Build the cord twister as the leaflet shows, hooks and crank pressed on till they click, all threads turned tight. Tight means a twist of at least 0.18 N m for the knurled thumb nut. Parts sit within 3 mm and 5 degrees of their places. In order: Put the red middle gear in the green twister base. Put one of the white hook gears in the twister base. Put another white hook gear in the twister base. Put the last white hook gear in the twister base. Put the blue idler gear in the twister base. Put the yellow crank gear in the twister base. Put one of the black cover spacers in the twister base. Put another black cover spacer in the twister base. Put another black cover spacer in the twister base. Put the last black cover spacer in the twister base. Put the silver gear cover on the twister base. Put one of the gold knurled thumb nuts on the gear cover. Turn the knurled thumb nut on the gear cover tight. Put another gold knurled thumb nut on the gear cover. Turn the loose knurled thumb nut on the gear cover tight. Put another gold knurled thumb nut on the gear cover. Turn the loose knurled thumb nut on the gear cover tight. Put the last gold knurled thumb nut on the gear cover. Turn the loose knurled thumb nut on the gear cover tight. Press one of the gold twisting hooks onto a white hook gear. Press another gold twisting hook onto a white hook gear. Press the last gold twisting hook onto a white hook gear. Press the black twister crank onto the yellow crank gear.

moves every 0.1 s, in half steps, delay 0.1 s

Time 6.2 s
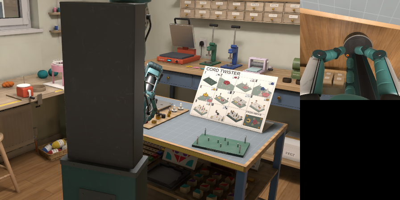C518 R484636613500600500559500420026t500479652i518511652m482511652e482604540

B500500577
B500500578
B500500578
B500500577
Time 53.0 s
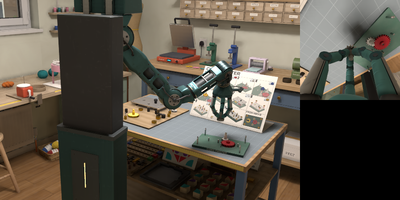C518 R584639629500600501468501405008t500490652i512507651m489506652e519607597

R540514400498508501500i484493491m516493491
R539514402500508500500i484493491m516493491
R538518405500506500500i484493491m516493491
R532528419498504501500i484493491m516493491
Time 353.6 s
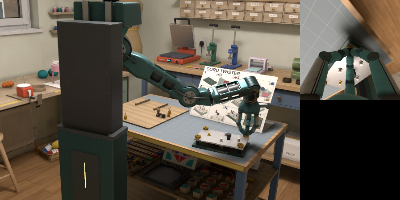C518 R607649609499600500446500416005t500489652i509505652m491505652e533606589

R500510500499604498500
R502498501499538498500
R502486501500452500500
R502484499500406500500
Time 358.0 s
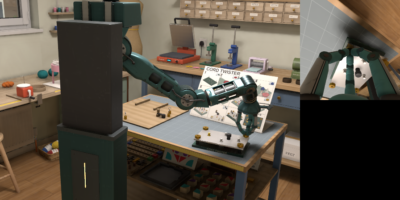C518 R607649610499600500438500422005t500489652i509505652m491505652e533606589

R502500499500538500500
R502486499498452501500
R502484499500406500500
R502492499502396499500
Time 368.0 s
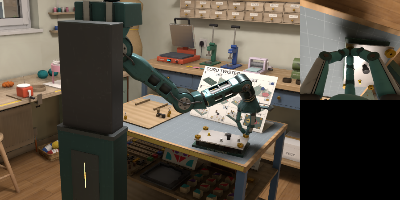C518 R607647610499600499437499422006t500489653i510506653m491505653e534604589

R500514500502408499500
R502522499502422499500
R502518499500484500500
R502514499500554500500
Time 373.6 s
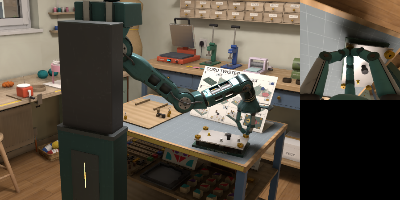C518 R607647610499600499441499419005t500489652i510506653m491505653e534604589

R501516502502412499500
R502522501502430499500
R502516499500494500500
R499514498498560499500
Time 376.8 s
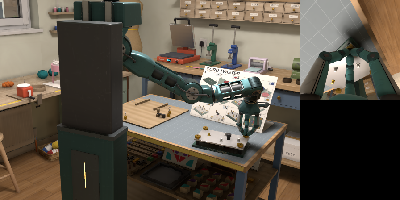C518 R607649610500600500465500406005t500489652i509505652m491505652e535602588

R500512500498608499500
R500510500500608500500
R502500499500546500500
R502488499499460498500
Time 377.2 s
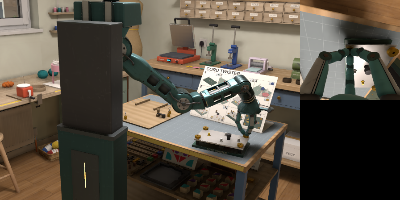C518 R607649610499600500411499454005t500489652i509505652m491505652e529609592

R502484499499410498500
R502490499500394500500
R500504500500400500500
R500514500502412499500
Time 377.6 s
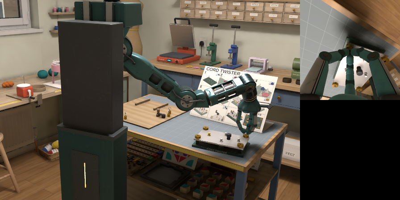C518 R607647609499600499450499414006t500489653i510506653m491505653e534603589

R500520500502432499500
R502516499500494500500
R502514499498558501500
R500514500498594501500
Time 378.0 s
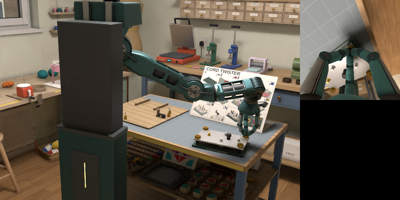C518 R607649610500600500488500401005t500489652i509505652m490506653e540595588

R500514500499606498500
R500514500499610498500
R500510500500608500500
R502500501500546500500
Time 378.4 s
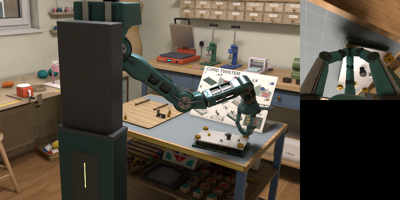C518 R607649610500600500424499435005t500489652i509505652m491505652e531608590

R502488501499458498500
R502484499499408498500
R501488498500396500500
R499502498500402500500
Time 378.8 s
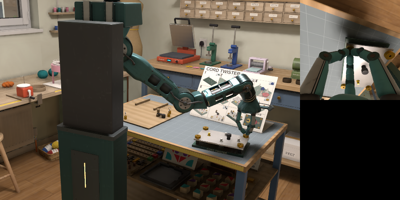C518 R607648610499600499433499425005t500489652i510506653m491505653e532606590

R502516499502412499500
R502522501502430499500
R502516501500494500500
R500514500500560500500
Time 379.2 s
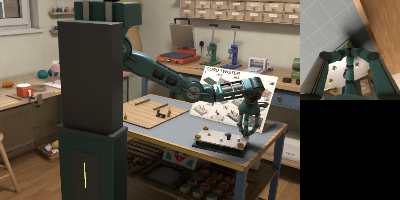C518 R607649610500600500493500400005t500489652i509505653m490506653e540595588

R500514500500594500500
R500514500498606501500
R498512501498610501500
R498510501499606498500
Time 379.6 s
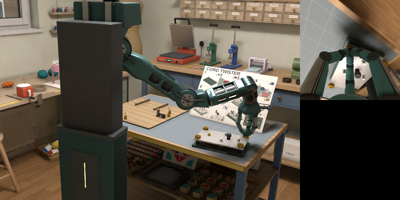C518 R607649609499600500439499421003t500490652i509505652m492505652e533605589

R500500500499546498500
R500486500499460498500
R502484499500408500500
R502490499500394500500
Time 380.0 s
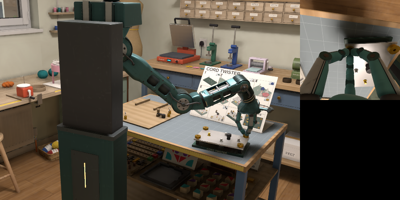C518 R607648610499600500426499433005t500489652i509505653m491505653e532606590

R502504499500402500500
R502516501500414500500
R500522500502424499500
R500514500502454499500
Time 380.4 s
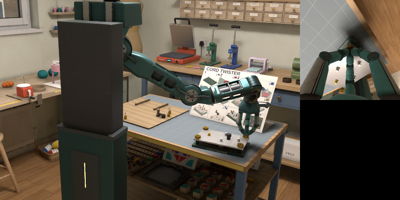C518 R607649610500600499488499401005t500489652i509505653m491505653e541593588

R499512498500484500500
hold
hold
R500512500498540501500
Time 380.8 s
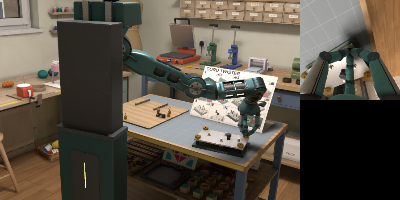C518 R607649610500600500502500400004t500489652i509505652m491505652e542591588

R499514498498576501500
R498514499500594500500
R498514501498604501500
R498512501498610501500m498501501
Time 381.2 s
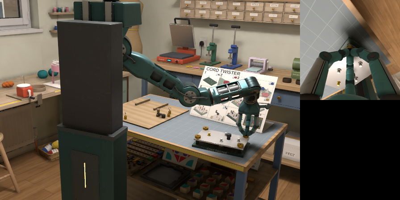C518 R607649609500600500458500409003t500490652i509505652m492505652e535602588

R500510500500610500500
R501510502499582498500t500498501m497502501
R501508502499538498500i502501501
R500508500499512498500
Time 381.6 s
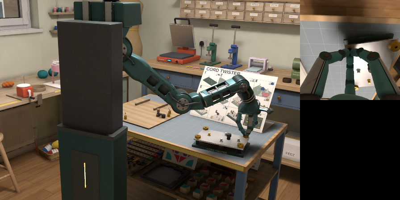C518 R607649610500600500407500462003t500490652i509505652m491505652e529610593

hold
Rt500497501i503502501m497502501
R500502500t500490501i509505501m491505501
R500492500t500482501i516509501m485509501
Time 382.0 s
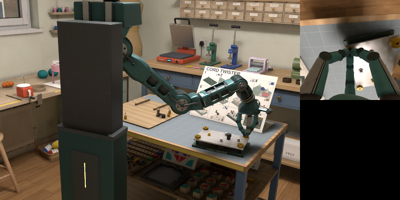C518 R607649610500600500407500464005t500490652i509505652m491505652e528610593

R500490500500472500500t500480501i519511501m482511501
R500492500500428500500t500492500i509505500m490506500
R500498500500402500500t500500499i502501500m498501500
R502498499500394500500i497498500m503498500
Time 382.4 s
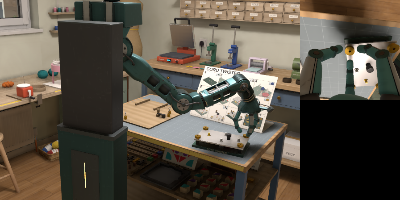C518 R607648610500600499425499434042t500471653i525515653m474515653e532607590

R502500499500394500500t500502500
R502502499500396500500
R500508500502422499500
R500516500502464499500
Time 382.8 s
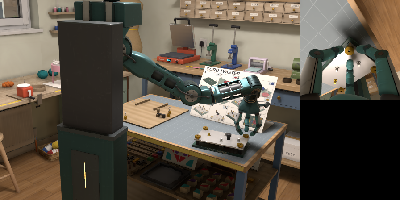C518 R607648610500600499493499400036t500474653i522513653m477513653e541593588

R500520500
R500514500
R500508500500500500500
hold
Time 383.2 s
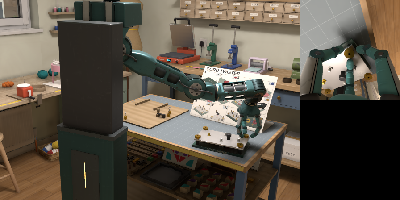C518 R607652609500600500501500400035t500474653i522513653m478513653e541592588

hold
R500500500
hold
Rt500506500i495497500m505497500
hold
Rt500506500i495497500m505497500
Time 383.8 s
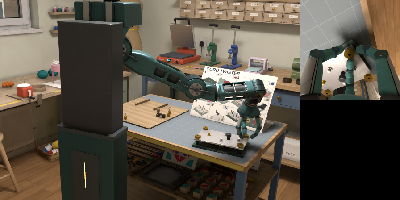C518 R607652609500600500501500400030t500477653i520512653m479512653e541592588

Rt500501500i495497500m505497500
Ri495497499m501499499
Ri494497499
Rt500509496i491495495m511494495
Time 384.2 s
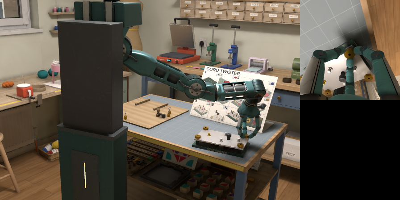C518 R607652610500600500501500400024t500478653i516509653m482510653e541592588

Rt500523489i476486484m526485484
Rt500529484i469482476m533480476
Rt500527485
R500498500500514500500
R500498500500540500500m531482477
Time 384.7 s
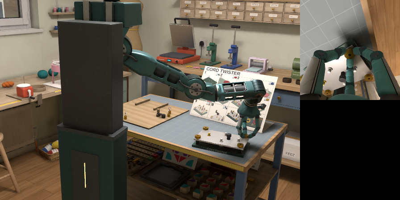C518 R607652610500600500497500400019t500481652i514508652m484509652e541593588

R500498500500558500500
R498498501500564500500
R498498501500564500500t500527484i468482474m534480474
R498498501500564500500t500529482i465480470m537478470
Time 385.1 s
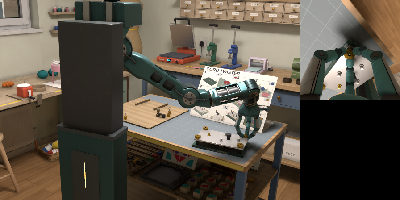C518 R607652610500600500453500412019t500482652i514508652m483510652e534604588

R498498501499566498500t500532479i462478465m540476464
R496498501499566498500t500533478i462478464m542475462
R497498503500564500500m542476462
R497498503500566500500
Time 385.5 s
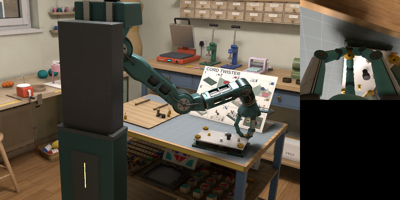C518 R607652609500600500417500444018t500483651i513507651m483510652e529610591

R497498503499552498500
R499498504499526498500
hold
hold
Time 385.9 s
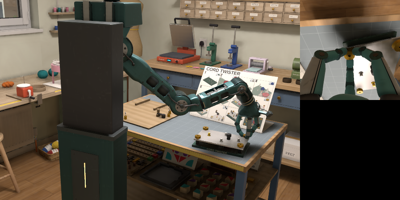C518 R607652609500600500407500464018t500484651i513507651m483510652e528611593

R500500500500500500500
Rt500531479i462479464
Ri462480465
R499500502i462480465
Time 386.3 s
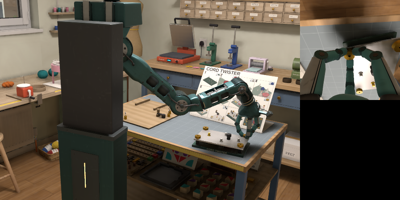C518 R607652609500600500407500463018t500484651i513507651m482510652e528611592

R500500500500500500500i462480465
Ri462480465
Ri462480465
Ri462481465
Rt499529481i463481467m541476464
Rt500515492i480490487m523487486
Rt500499500i499500500m501500500
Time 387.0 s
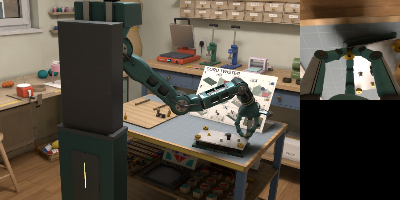C518 R607652609500600501407500462018t500484651i512507651m482510653e528611592

Ri501500500m499500500
Rt500499500i501501500
Rt500499500i501501500m500500499
Rt500497500i502501500m499501500
Rt500494500i507504499m497502499
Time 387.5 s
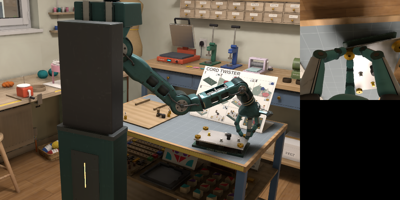C518 R607652609500600501407500463024t500481652i515509652m480512653e528611592

Rt500494501i508505500
Rt500497501i505503501
Ri502501501m499500500
Rm501500500
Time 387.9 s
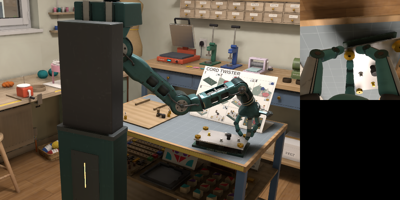C518 R607652609500600500407500463035t500475652i522513652m477513652e528611592

hold
Rt500499500
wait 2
R500496500
R500484500e500486500
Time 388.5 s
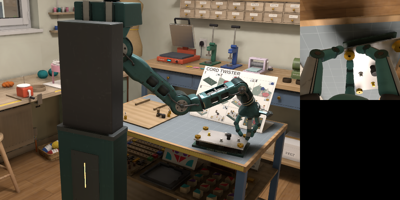C518 R607652609500600500407500463034t500474653i522513652m478513652e528611592

R500470500e500470500
R500458500e500460500
R498448501e502458499
R498452501e502458499
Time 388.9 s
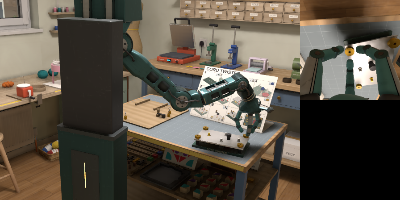C518 R607645609500600500407500463034t500474653i522513652m478513652e528603592

R500460500e500458500
R500460500e500458500
R500460500e500458500
R500460500e500458500
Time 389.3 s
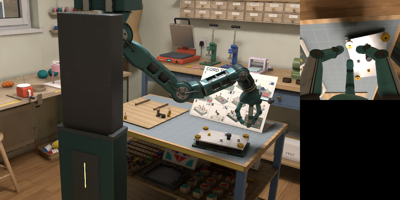C518 R607635609500600500407500463034t500474653i522513652m478513652e528594592

R500458500e500458500
R500458500e500458500
R500460500e500460500
R500468500e498462501
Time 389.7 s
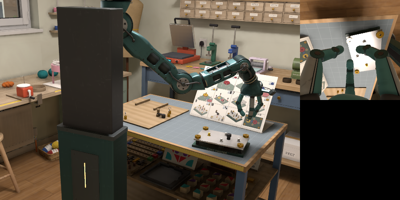C518 R607626609500600500407500463034t500474653i522513652m478513652e528585592

R500480500e498470499
hold
hold
hold
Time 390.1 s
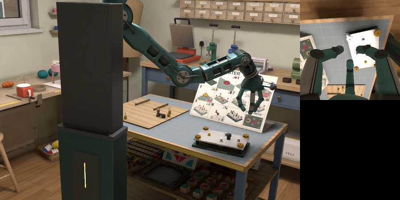C518 R607623609500600500407500463034t500474653i522513652m478513652e528581592

hold
R484498509500496500500
R464498519500492500500
R440500531498486501500
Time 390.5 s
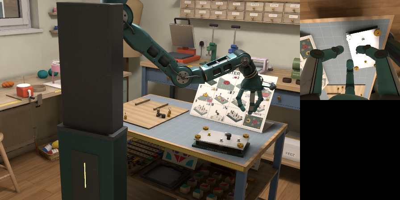C518 R605622610500600500408500461034t500474653i522513652m478513652e525584593

R424502540500480500500
R413506545500478500500
R410506546500476500500
R408508549501474502500
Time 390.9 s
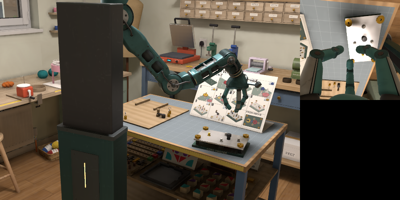C518 R588623619501600500415501448034t500474653i522513652m478513652e512594595

R409510551499472502500
R408512549499470502500
R408512549501470502500
R408512549501470502500
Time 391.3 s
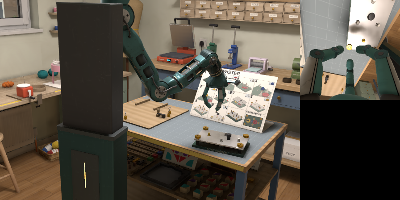C518 R568625629501600500428500430034t500474653i522513652m478513652e499601597

R408514549501468502500
R408514549501466502500
R408514549501466502500
R412516548501466502500
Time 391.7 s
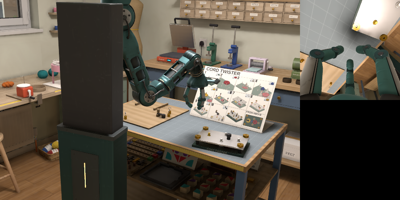C518 R547628640501600500448500415034t500474653i522513652m478513652e487605597

R413516545501464502500
R417514544500464500500
R419512544500464500500
R421512543501464502500
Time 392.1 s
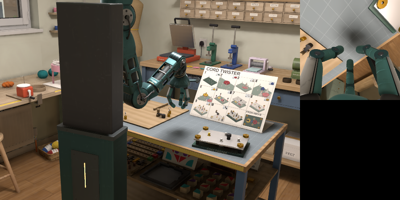C518 R528632650501600499473500404034t500474653i522513652m478513652e479607596

R421514543501464502500
R423512542501464502500
R422510540501464502500
R422510540501466502500
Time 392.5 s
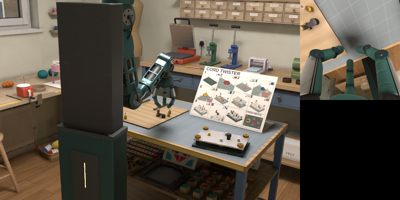C518 R513634658501600499497499400034t500474653i522513652m478513652e475608596

R424510540502466501500
R424510540502464501500
R423510542500464500500
R421508543500464500500
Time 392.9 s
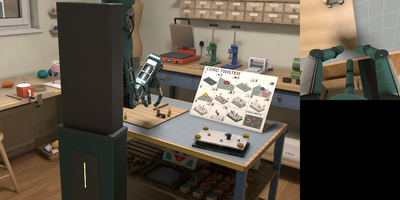C518 R493637668501600500527500404034t500474653i522513652m478513652e472607598

R419508544501464502500
R417510544501464502500
R419516544501466502500
R430526538501470502500
